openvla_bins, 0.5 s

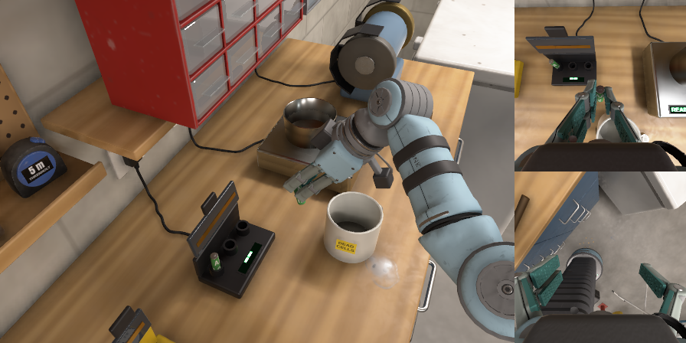R 724 -299 845, 5 72 69, 95 -25 19, 120. L 75 21 680, -45 45 77, 45 -63 63, 12. Camera 653, -5 -72 -70

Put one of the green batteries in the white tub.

128 128 128 128 128 128 255 187 123 125 110 154 105 1
